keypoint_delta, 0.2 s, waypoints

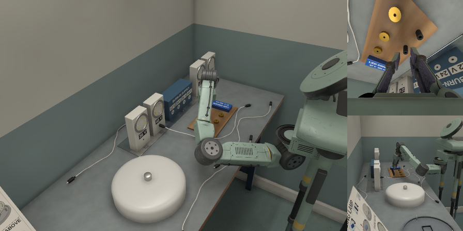R 131 877 1225, -2 95 31, -100 0 -6, 25. Base. Camera 976, -2 60 80, 100 4 0

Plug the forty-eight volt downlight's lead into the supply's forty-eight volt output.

R544500533528499482522500512
